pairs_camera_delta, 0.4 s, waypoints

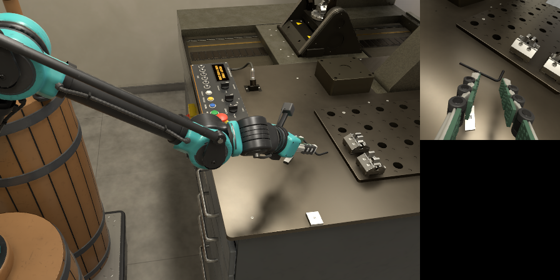R 256 12 997, 64 8 77, 64 50 -59, 33. Camera 709, 0 -76 -65

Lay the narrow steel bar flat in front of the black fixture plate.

position x=-42 y=+17 z=+0 rotation rx=+0.9 ry=-10.7 rz=-9.4
